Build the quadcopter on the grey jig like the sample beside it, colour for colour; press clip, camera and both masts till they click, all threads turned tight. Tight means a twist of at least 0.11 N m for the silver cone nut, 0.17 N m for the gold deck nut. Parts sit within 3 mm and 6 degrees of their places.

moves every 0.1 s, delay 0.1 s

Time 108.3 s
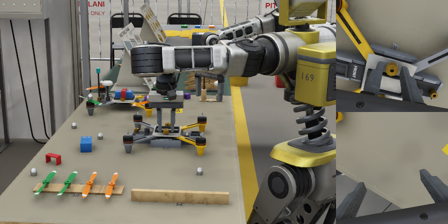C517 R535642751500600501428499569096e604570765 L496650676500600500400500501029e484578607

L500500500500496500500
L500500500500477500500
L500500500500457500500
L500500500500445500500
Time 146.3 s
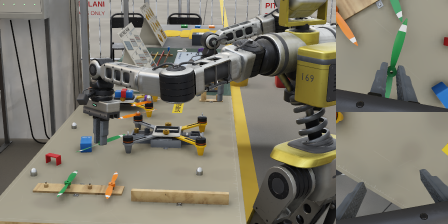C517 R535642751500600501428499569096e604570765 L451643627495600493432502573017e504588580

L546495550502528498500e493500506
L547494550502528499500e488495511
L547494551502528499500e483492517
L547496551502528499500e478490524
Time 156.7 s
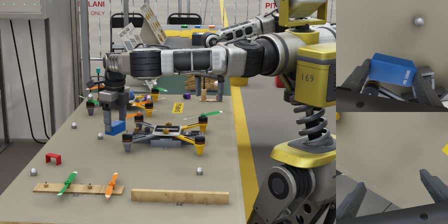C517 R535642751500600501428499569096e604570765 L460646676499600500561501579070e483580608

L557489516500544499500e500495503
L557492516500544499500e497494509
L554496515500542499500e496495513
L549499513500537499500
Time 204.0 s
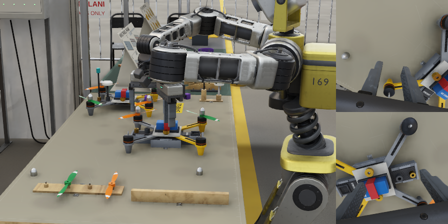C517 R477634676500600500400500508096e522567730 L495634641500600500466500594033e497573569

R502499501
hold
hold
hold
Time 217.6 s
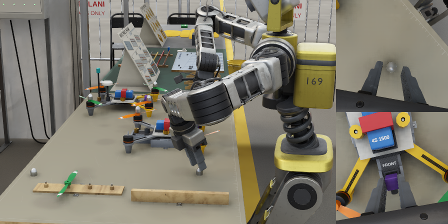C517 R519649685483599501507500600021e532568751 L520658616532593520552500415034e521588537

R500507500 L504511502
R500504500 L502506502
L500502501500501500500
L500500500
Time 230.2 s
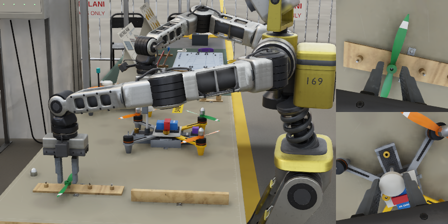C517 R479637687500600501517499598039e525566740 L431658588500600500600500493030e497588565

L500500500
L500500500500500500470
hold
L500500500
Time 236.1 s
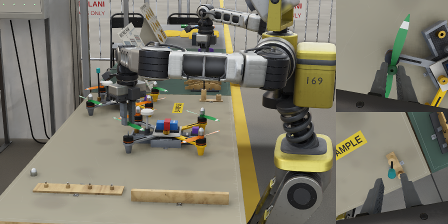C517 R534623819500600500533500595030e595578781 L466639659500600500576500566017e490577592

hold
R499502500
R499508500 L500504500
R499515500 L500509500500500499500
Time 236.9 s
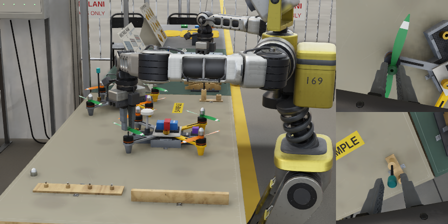C517 R534631819500600500533500595030e595579781 L466644659501600500575500566017e490579592

R500506500 L500508500
L500507500
L500507500
hold
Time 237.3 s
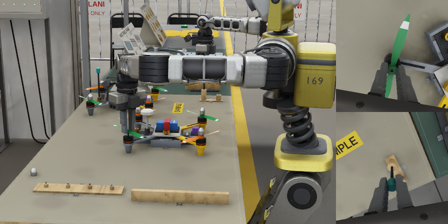C517 R534633819500600501533500595014e595580781 L466646659500600500576500566017e490580592

hold
hold
L500508499
L500512499
L500515499
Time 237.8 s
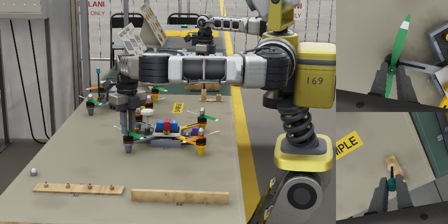C517 R534633819500600500533500595014e595580781 L466647659500600500576500566017e490580592

L500515500
L500513500
L500515499
L500516499
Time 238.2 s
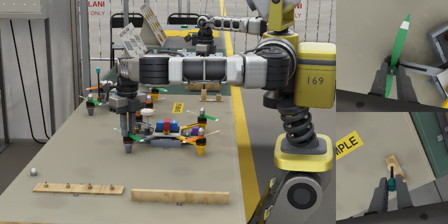C517 R534633819499600501533500595014e595580781 L466648659500600500576500566017e490582593

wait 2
L500511499
L500507499
L500504499
L500501500499500499513
L500500500
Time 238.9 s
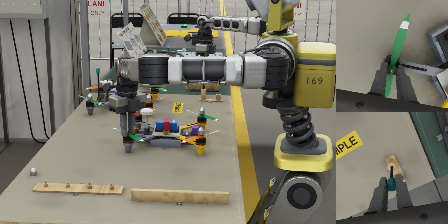C517 R534633819500600500533500595014e595580781 L466648659500600500576500566017e490582592

L500500500
hold
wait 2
R500493500 L500494500
R500483500 L498488499500500501500
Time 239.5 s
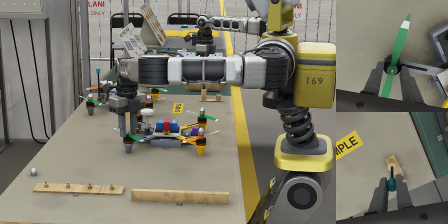C517 R534633819500600500533500595014e595580781 L466648659501600499576500566030e490581592

R500471500 L489482492501497503500
R499465498 L479482483501492505500
R494467488 L465491473502488509500
R487475475 L455503466503485512500
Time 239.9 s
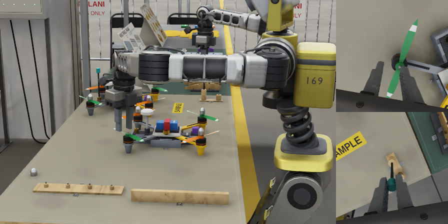C517 R534623819500600500533500595014e594578781 L461642656497600500572502570030e490578589

R479486460 L451510462504484513500
R473495449500501500500 L451511462505484512504
R470500443 L451512462506484512500
R470500442499501500500e485490499 L450511462507484513500
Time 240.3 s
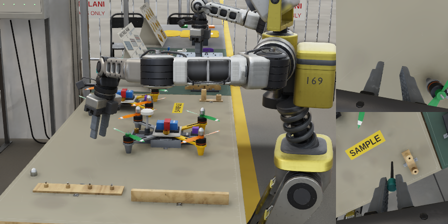C517 R524615800500600501533499594014e591576781 L439645638477597503550509586034e493581577

R470500442e478490499 L451511462507484513500
R470499443e475490498 L452511462508485512500
R470501442499501500500e470489496 L455510466508486511500
R470500443 L459509469507488510500
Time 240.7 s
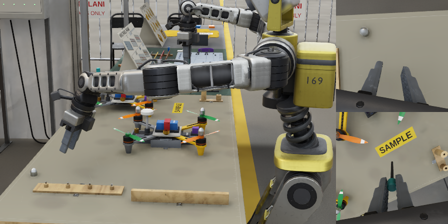C517 R513615778500600501534499594014e584573780 L421649624461592506530507595034e494584572

R470499443 L468507476506490509500
R469499443 L476505482505493507500
R470500443500501500500 L487502491503496504500
R470499443e457487480
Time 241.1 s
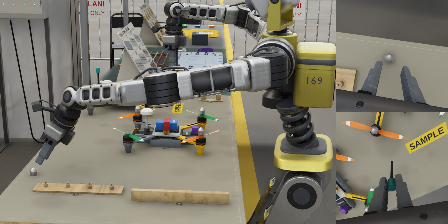C517 R500615753500600501535499594014e568568776 L406652612448585507515501599034e495589572

R470499443e457487476
R470500443500501501500e457490472 L500500500
R470502443e458493468
R470503444
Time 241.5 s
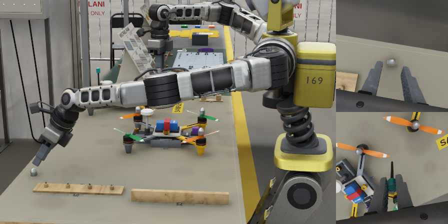C517 R486615725500600501536499593014e544562762 L405652612447585507514500599034e495589572

R473503448
R476503453499501501500
R480502462
R485502472
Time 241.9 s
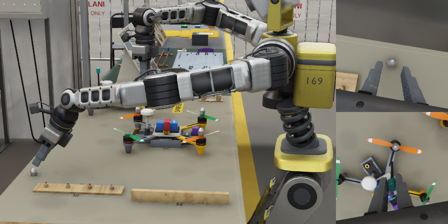C517 R475616704500600500537500593014e531562747 L405652612447585507514500599034e495589572

R492501485500500500500
hold
hold
hold
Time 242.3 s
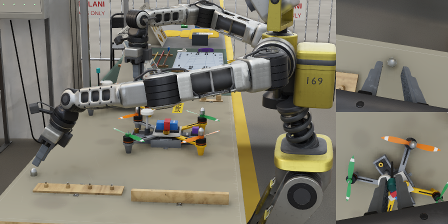C517 R472616698500600501537500593014e528562743 L405652612447585507514500599034e495589572

R499501495 L496507501
R498503490 L492514502
R498504488 L490517503
R498504488 L490516502
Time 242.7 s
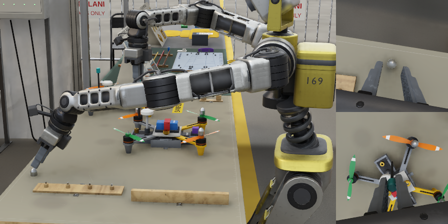C517 R472617695500600500537500593014e527563741 L403656612448585507514500599034e494592576

R498504487 L492513501
R497505487 L494510500500500500466
R497507489 L497505500
R498508490
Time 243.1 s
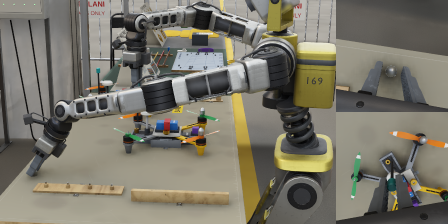C517 R471619691500600501537500593014e525564738 L400661613448585507514500599034e493595581

R499510494
R500511498
R500509500
R500506500
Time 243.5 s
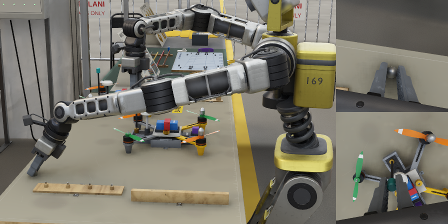C517 R470624688500600500537500593014e524566736 L400661613448585507514500599018e493595581

R500504500
hold
hold
R500505500
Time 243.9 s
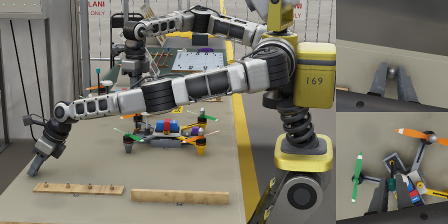C517 R470625688500600500537500593014e524566736 L400661613448585507514500599018e493595581

R500509500
R500512500
R500512500
R500515500
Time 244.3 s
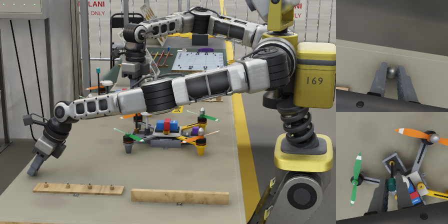C517 R470627688499600501537500593014e523567736 L400661613447585507514500599018e493595581

R500518501
hold
hold
R500513501 L498502501
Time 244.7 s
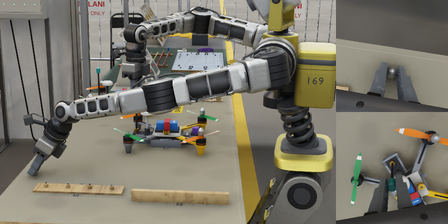C517 R470627688499600500537500593014e523568736 L400661613447585507514500599018e493596581

R500509501
R500505501
R501502501500500500516
R501501500
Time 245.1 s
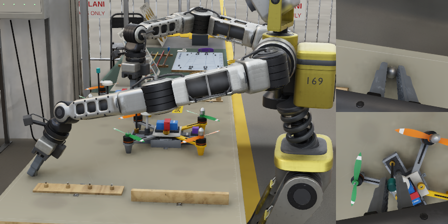C517 R470627688499600500537500593020e523568736 L400661613447585507514500599018e493596581

hold
hold
hold
hold
R499486501500499500500 L506491504
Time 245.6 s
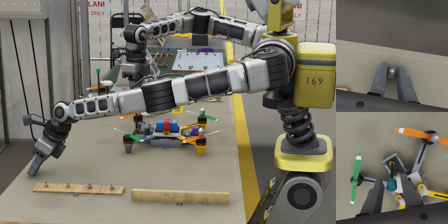C517 R470627688499600500537500593030e524567737 L400661613447585507514500599018e493596581

R499474502500496500500 L514482510
R500475505500481500500 L527480518e503480479
R501485509500464499500 L539484525e505479478
R500494512501454499500 L546486530
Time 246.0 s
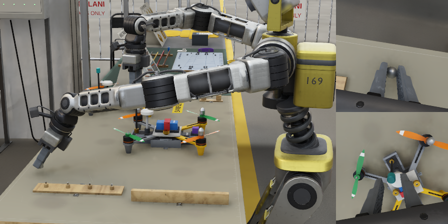C517 R470619689499600500519500598030e525564737 L408655618447585507514500599018e494588573

R500498513500451500500 L549486533
R500500513500449500500 L550486534500499499500
R500501514500449500500 L550485533
R500503513500449500500 L550485533
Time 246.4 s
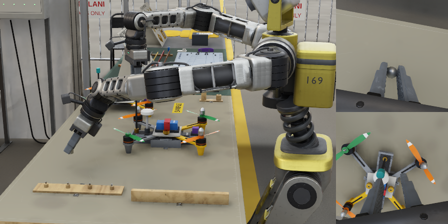C517 R470617695500600500449500586030e526566741 L429648632447585507513500599018e495583570

R500506513500449500500 L550485534
R500509513500449500500e504505508 L550486535e494491515
R500511513500449500504 L549486533500499500500e493492521
R499511514501449500500 L546487530e494492522
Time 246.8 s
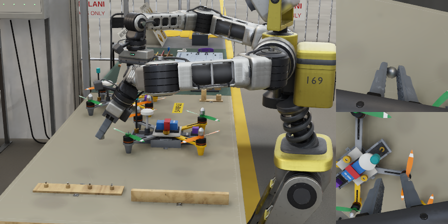C517 R470620700500600500407500536030e527568744 L448643645447585507513500599018e494581573

R499511513501448500500 L541488528
R500512513500449499500e504508508 L533491522
R500510513500449500500 L524491517
R500512513500449500500 L514497509
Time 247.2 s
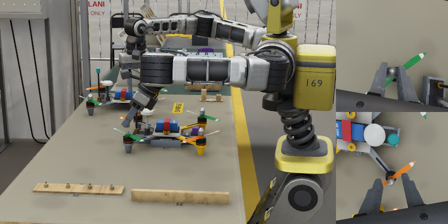C517 R470624706500600500407500463034e529572747 L465637657447585506512500599018e491578582

R500513513500449500500
R499511513500449500500
R500511513500449500500
R500510512500452500500
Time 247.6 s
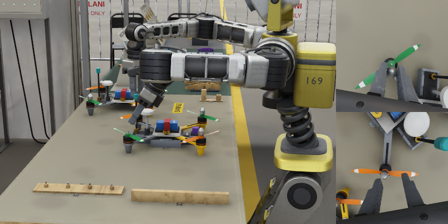C517 R470630712500600500467500406034e531576751 L469637659447585506512500599018e491577585

R500510511500458500500
R500507509501466500500
R500505506501474500500
R500503503500486500500
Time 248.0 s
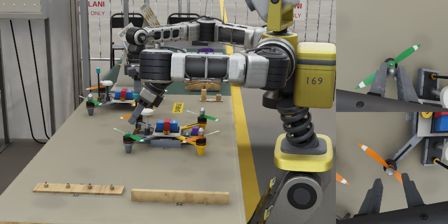C517 R470634716500600500523500403034e532578753 L468637659447585506512500599018e491577585

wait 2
R500500500500500500500
hold
L499501500
L496503501500500499500
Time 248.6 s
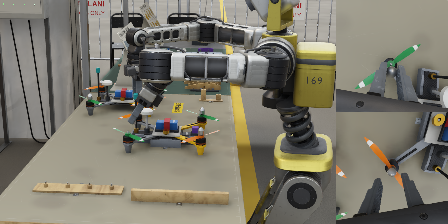C517 R470634717500600500531500405034e532579753 L468637659447585506512500599018e491577585

L492506501
L491509502500500499500
L492511501
L495511501
